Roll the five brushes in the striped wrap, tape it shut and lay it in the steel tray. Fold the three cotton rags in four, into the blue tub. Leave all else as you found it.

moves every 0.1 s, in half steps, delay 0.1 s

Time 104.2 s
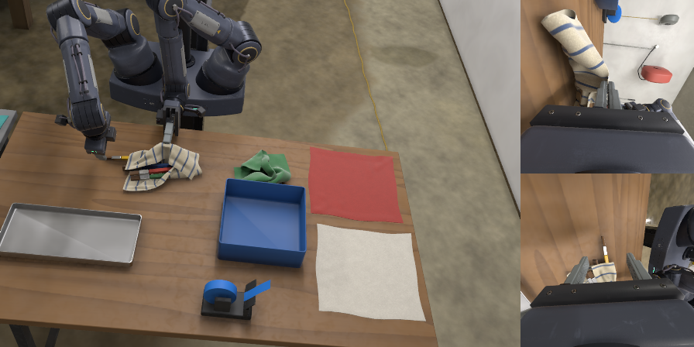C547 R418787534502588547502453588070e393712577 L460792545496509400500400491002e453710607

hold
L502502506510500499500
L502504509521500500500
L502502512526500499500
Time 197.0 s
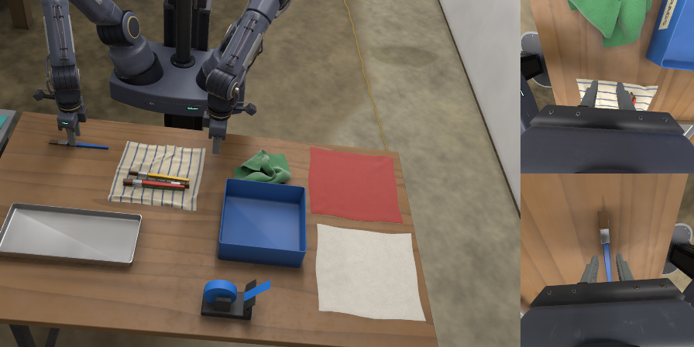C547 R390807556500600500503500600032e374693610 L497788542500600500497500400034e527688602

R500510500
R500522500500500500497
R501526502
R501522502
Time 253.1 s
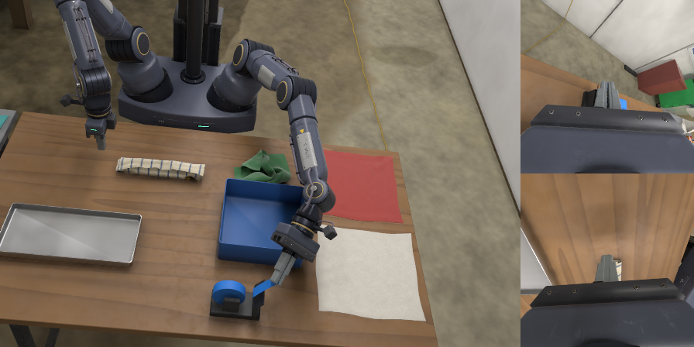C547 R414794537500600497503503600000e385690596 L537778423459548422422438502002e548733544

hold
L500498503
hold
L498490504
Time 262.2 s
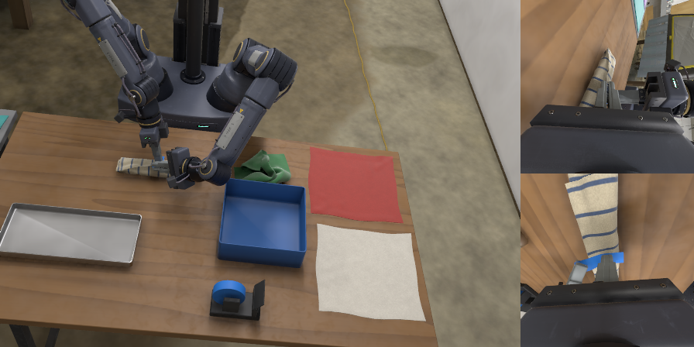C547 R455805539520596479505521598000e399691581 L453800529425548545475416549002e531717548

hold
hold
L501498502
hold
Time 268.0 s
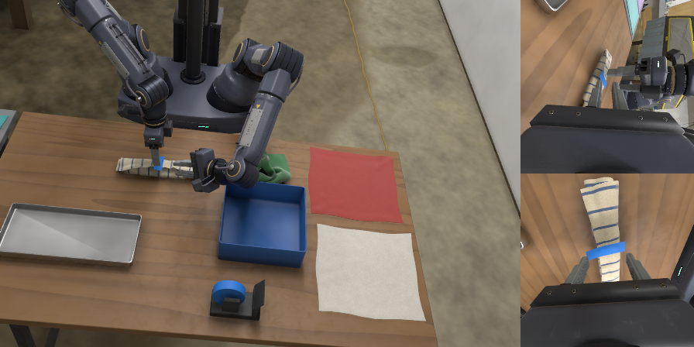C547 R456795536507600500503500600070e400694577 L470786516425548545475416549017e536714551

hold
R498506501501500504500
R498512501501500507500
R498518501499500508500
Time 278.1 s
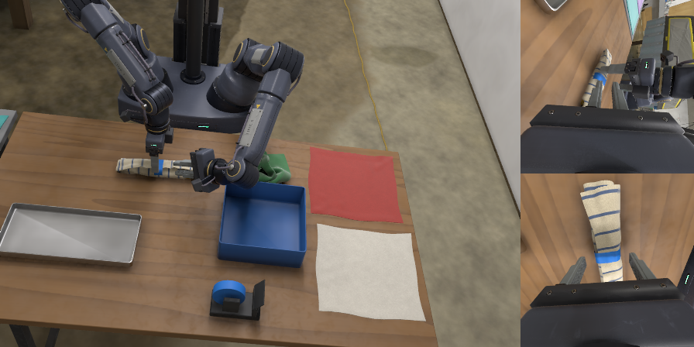C547 R454799535500600500503500600080e403695574 L470786516425548545475416549017e536714551

hold
hold
R502496499510500499493e493514482 L518484493
R502492496518500500500 L538468483500500500503
R501492489523500499500 L550460476
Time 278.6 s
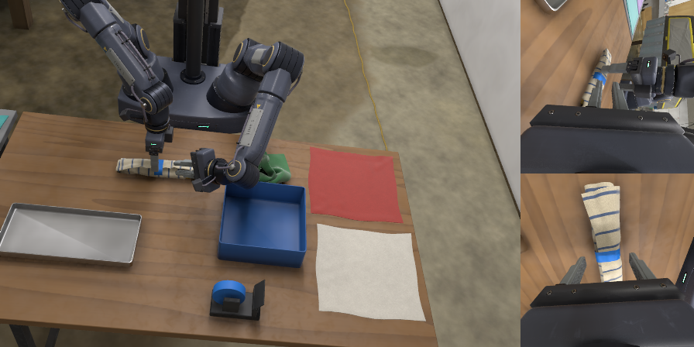C547 R455798535500600505503495600078e402697571 L473783514425548545475416549017e537713552

R502492487523500499493 L551458477
R501496486523500499500 L543462482
R501500486526500499493 L531468490
R500504484526500499500 L523474493
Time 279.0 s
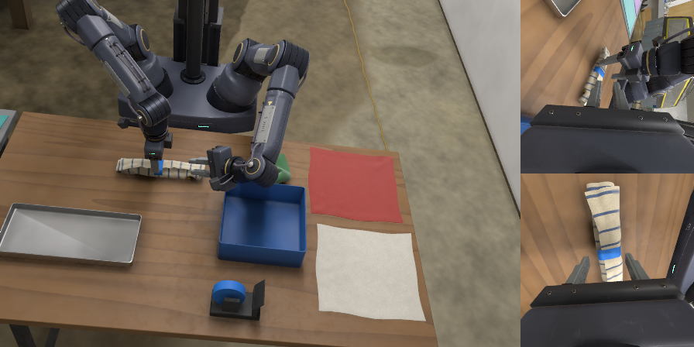C547 R455797532501597523503477597060e403704563 L483775510425548545475416549020e540713553

R500508484526500499493 L522476495
R500510484524500501500 L519480494
R500510487524500501493 L516482497
R499508493526500499500 L510488499
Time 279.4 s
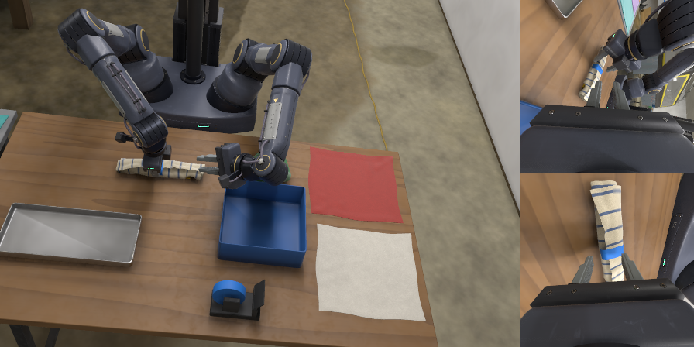C547 R455799528501591541503459591046e406713555 L487771508425548545475416548020e541712554

R500508497523500499493 L506490500
R500510503513500500500
R500512506504500499493
R499512508 L500498503
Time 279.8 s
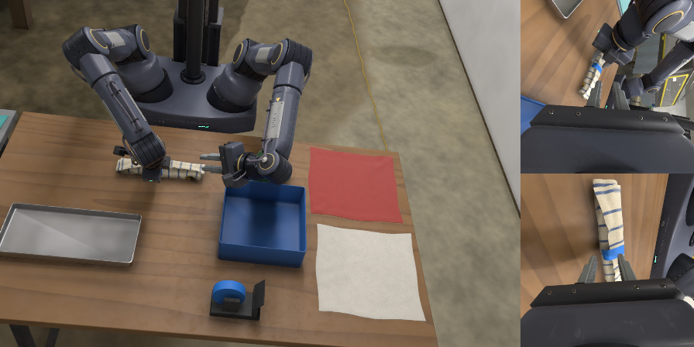C547 R455801527501585553502447585032e408719551 L489769508425548545475416549020e541712554

R499512511500500500493
R499510511
R501510510500500500493
R501508507
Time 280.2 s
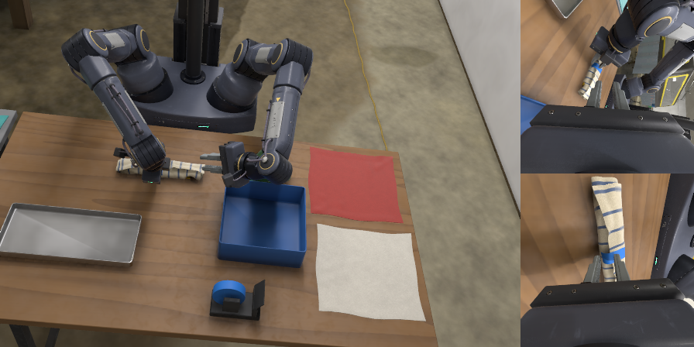C547 R455804529502585553502447585018e407720551 L489769508425548545475416548020e541712554

R500506506500500500493
R500504506
R500502506498500501496
hold
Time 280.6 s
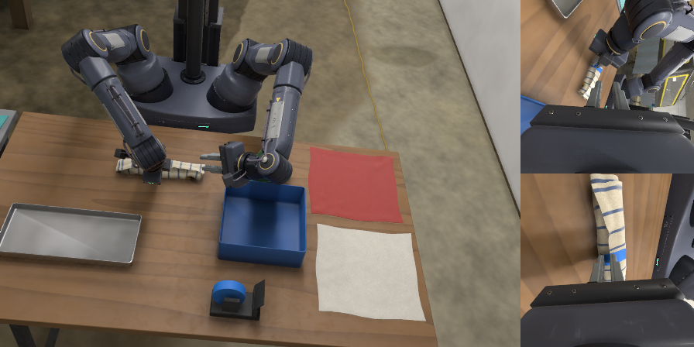C547 R455806530502585553503447584004e407720551 L489769508425548546475416548020e541712554

R500500503499500498497
hold
hold
hold
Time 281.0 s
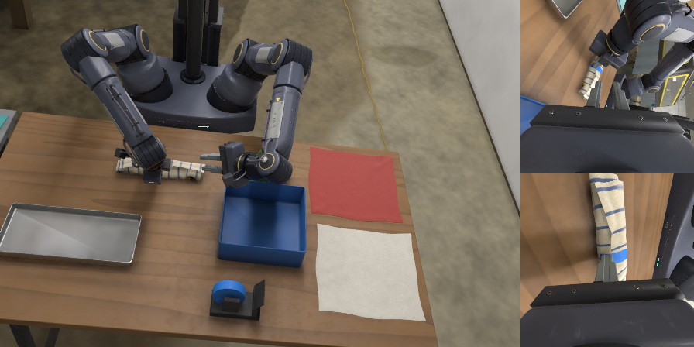C547 R455806531502585553502447585000e407720551 L489769508425548546475416548020e541712554

R498500501
R500502503
hold
R500502503
hold
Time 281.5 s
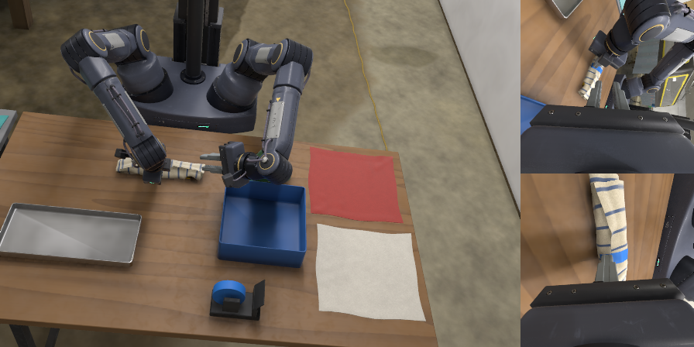C547 R455807531502585553502447585000e407720551 L489769508425548546475416548020e541712554

hold
hold
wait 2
R500500503
R498502504
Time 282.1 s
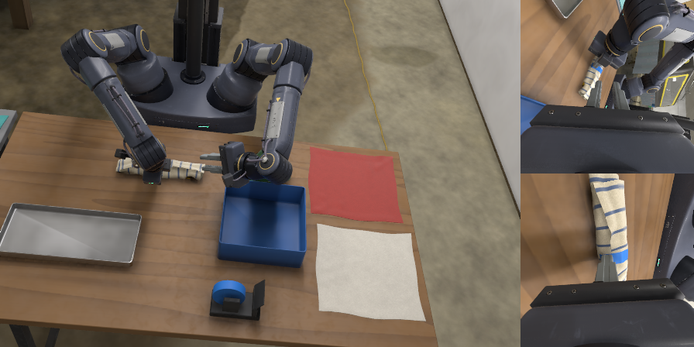C547 R455807531502585553502447585000e407720551 L489769508425548546475416548020e541712554

R498502504
hold
hold
hold
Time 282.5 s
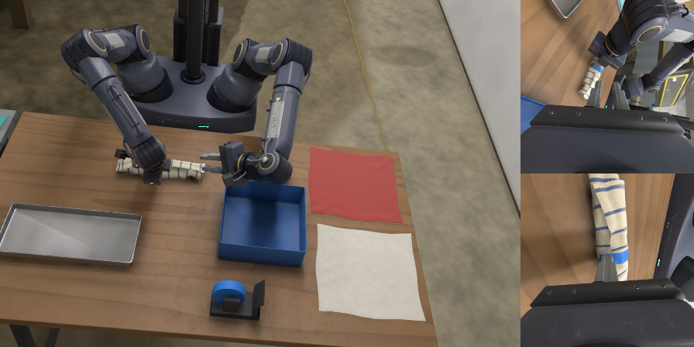C547 R455807531502585553502447585000e407720551 L489769508425548546475416548020e541712554

hold
R500494497
R499488493
R499482493
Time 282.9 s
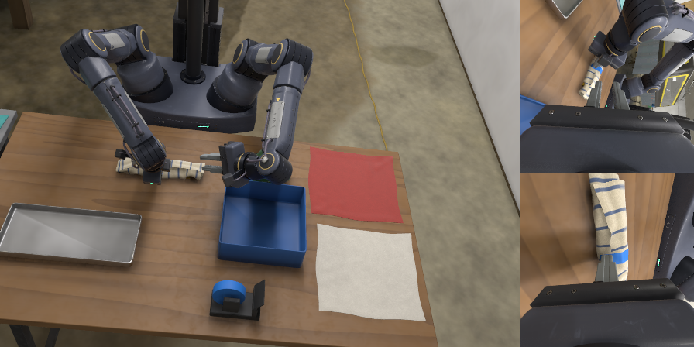C547 R455806530502585553502447585000e407720551 L489769508425548546475416548020e541712554

R499478493498500501520
R500476500488500502500
R499476508479500500540
R499478514473500499500
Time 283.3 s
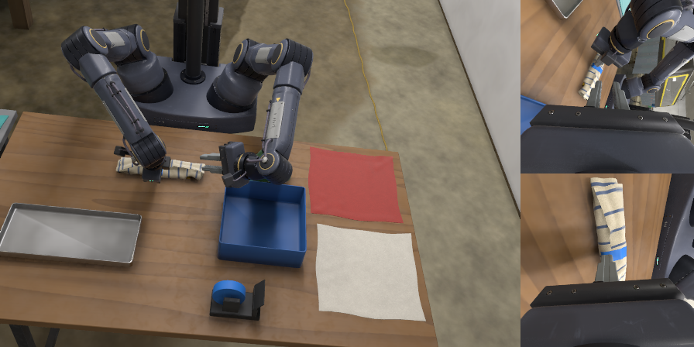C547 R455802529501588548503452588010e406714554 L489769508425548546475416548020e541712554

R499482517472500501534
R501490517470500502500
R501498517469500500517
R500502516469500500500
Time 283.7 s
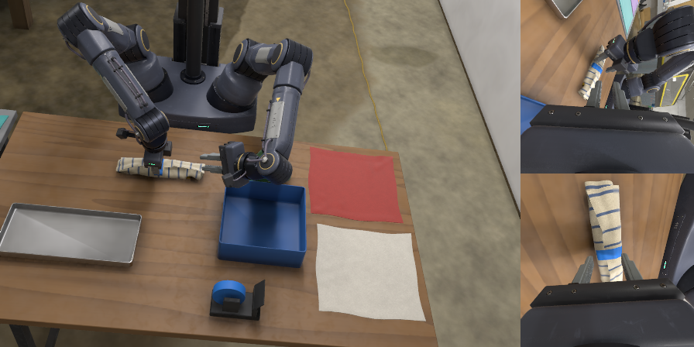C547 R455799533501596528503472596058e404704564 L489769508425548546476416548020e541712554

R500500516469500500511
R499500511470500502500
R498500507472500501500
R500498503483500499500
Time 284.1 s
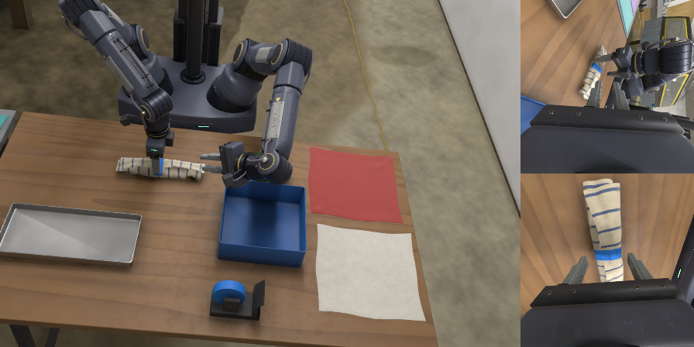C547 R455800535500600505503495600074e404696572 L489769508425548546476416548020e541712554

R500498503494500500500
hold
hold
R498514501500500500497
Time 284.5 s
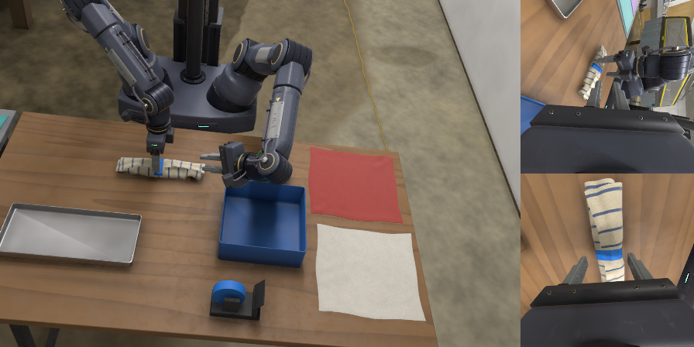C547 R455800535500600500503500600074e404695573 L489769508425548546475416548020e541712554

R500530500500500500496
R500540503
R500542503500500500497
R498534501
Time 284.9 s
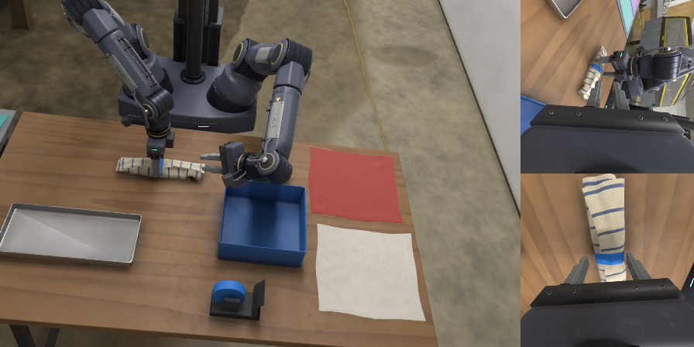C547 R455807535500600501503499600067e406698569 L489769508425548546475416548020e541712554

R498522501500500500497
R498512501
R500508503
R501504502
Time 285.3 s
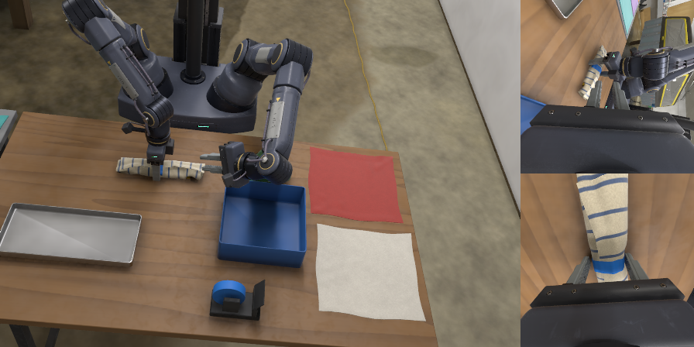C547 R455811535500600501503499600064e407700567 L489769508425548546475416549020e541712554

hold
hold
hold
R498498501498500501497
hold
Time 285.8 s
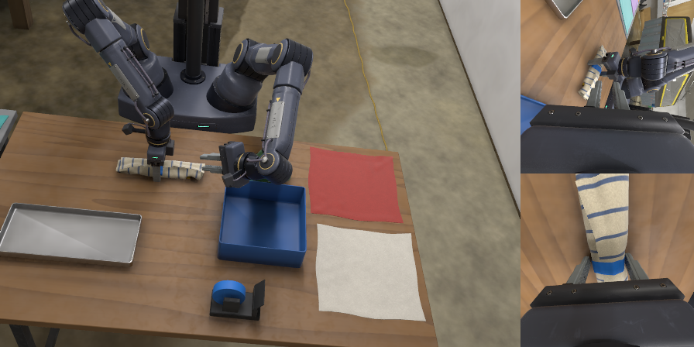C547 R455812535500600501503499600064e407700566 L489769508425548546475416548020e541712554

R500500503499500498496
hold
R498498501500500500497
hold
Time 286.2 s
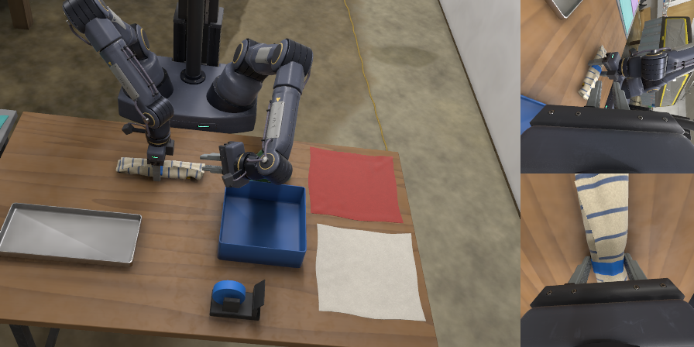C547 R455812535500600500503500600057e407700567 L489769508425548546475416548020e541712554

R500498500500500500497
hold
R500500503500500500497
R500500503
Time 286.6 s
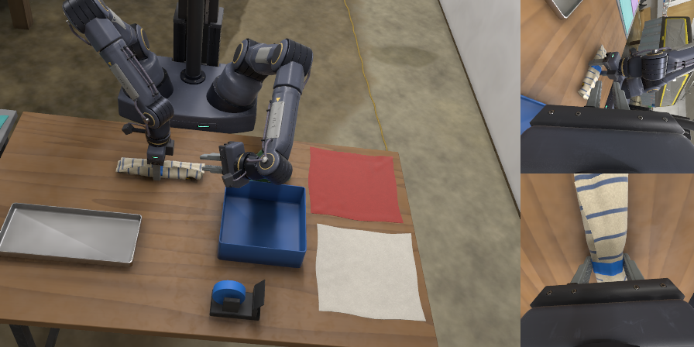C547 R455812535500600500503500600052e407700567 L489769508425548546475416548020e541712554

R498500501500500500497
hold
R500498503500500500497
R501498502
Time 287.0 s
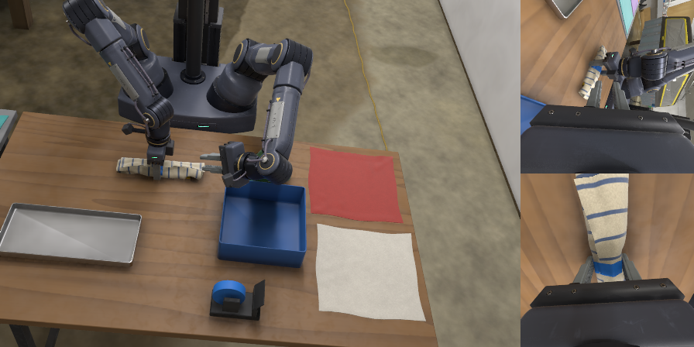C547 R455812535500600500503500600047e407700567 L489769508425548546475416548020e541712554

hold
hold
hold
hold
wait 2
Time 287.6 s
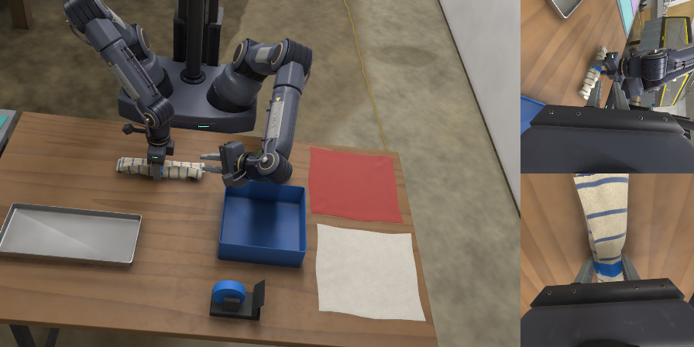C547 R455812535500600500503500600047e407700566 L489769508425548546475416548020e541712554

R498500501500500500497
R498500501500500500496
R500498503500500500509
R500498503
R500500503500500500497
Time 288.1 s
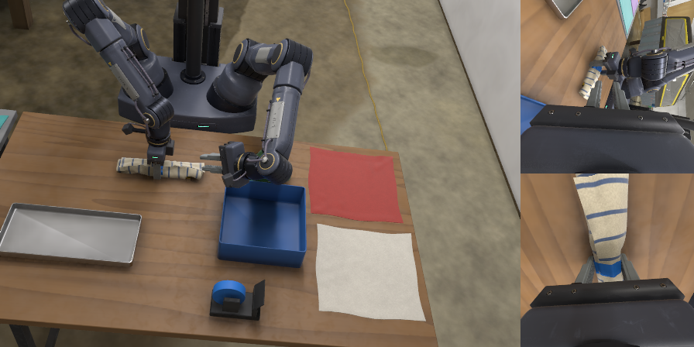C547 R455812535500600500503500600045e407700567 L489769508425548546475416548020e541712554

R498500501
hold
hold
hold
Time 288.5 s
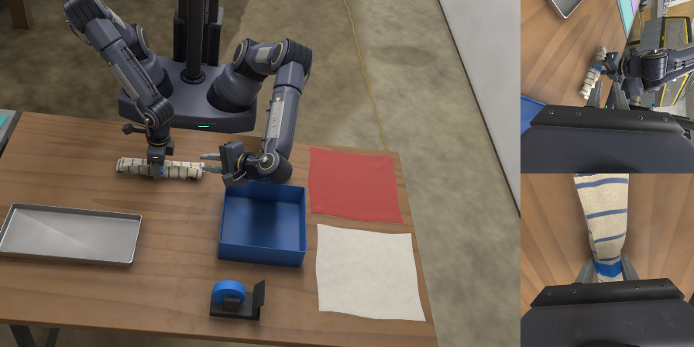C547 R455812535500600500503500600045e407700567 L489769508425548546475416548020e541712554

hold
hold
R500498503500500500496
R501494502500500500509
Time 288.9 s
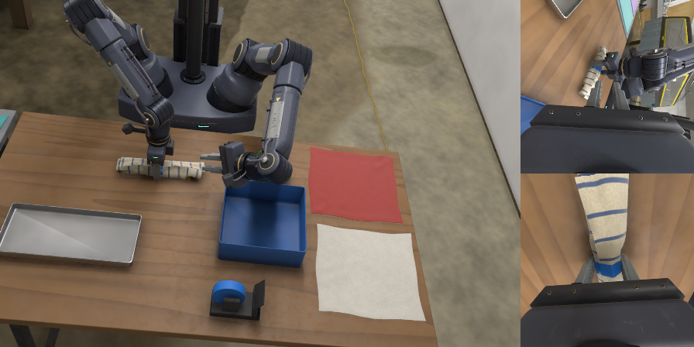C547 R455812535500600500503500600044e407700567 L489769508425548546475416548020e541712554

R501490502500500500509
R498486501500500500497
R498484501
R498484501500500500497
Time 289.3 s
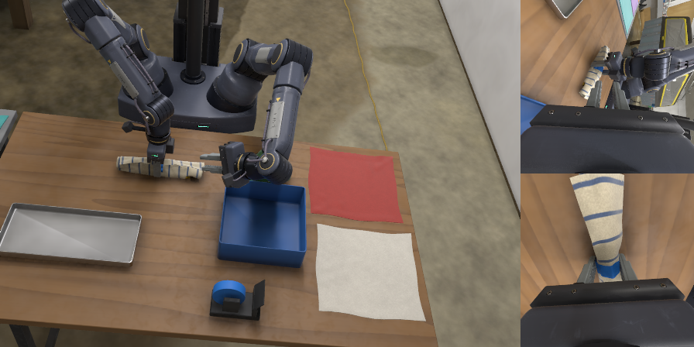C547 R455809535500600501503499600040e406699568 L489769508425548546475416548020e541712554

R500488500
R500492500499500498497
R500496503
R500498503500500500497
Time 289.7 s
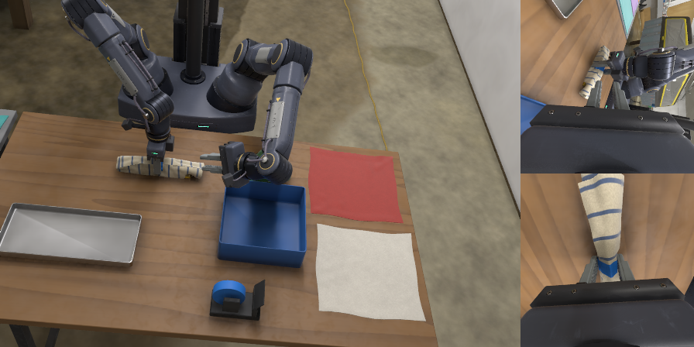C547 R455807535500600500503500600032e405698569 L489769508425548546475416548020e541712554

hold
hold
hold
R498494501
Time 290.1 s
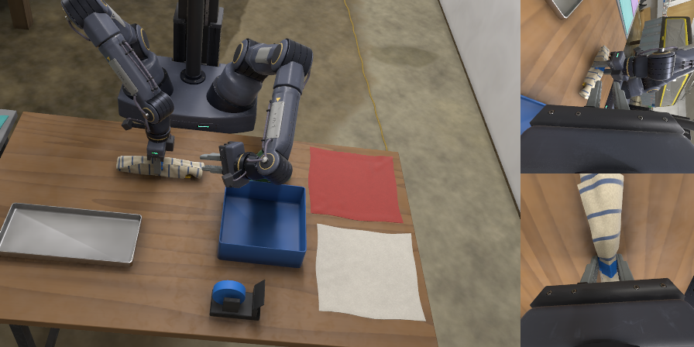C547 R455807535500600500503500600032e406698569 L489769508425548546475416548020e541712554

R498488501
R498482501500500500497
R498478501500500500496e490498506
R497476500500500500509
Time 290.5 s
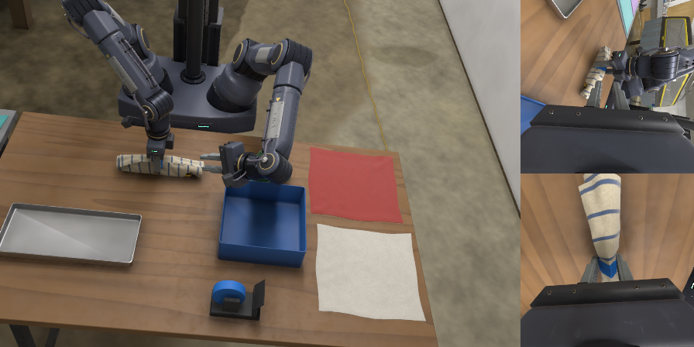C547 R455804535500600500503500600032e404697570 L489769508425548546475416548020e541712554

R496478498
R495480497500500500497
R492482497
R490482495
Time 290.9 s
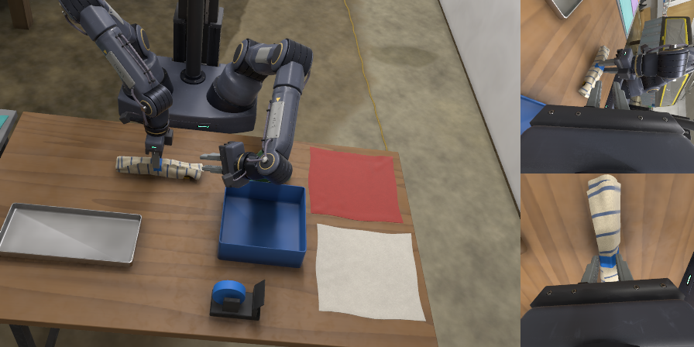C547 R454800534500600501503499600031e403696572 L489769508425548546475416548020e541712554

R491484492
R491488492
R492492497
hold
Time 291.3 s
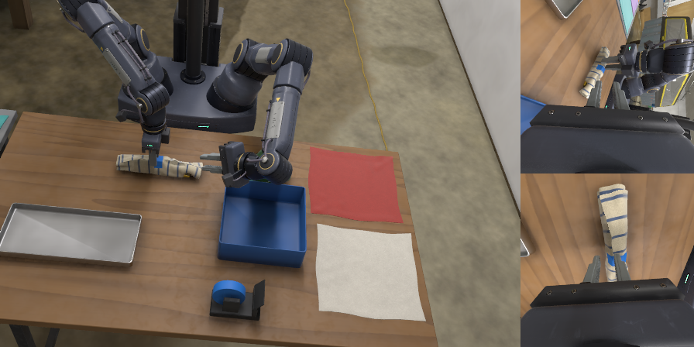C547 R452797532500600501503499600025e401696574 L489769508425548546475416548020e541712554

R498498501
hold
hold
hold
